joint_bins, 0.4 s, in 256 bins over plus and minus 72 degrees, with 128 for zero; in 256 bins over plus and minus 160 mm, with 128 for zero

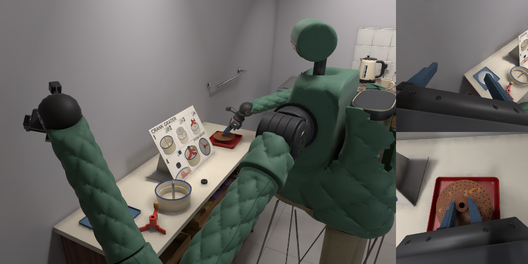R joints 51 82 -74 115 -116 35 18, 690 -473 55, 55 26 -79, 42 -91 0, 27. L joints 2 59 49 117 -92 87 -34, 568 670 497, 80 -31 -51, -53 -78 -35, 110. Torso joints 721. Camera -222 1087 834, 53 -75 -39, -81 -58 0

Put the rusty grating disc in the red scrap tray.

125 126 127 126 124 125 130 32 128 128 128 128 128 128 128 255 128
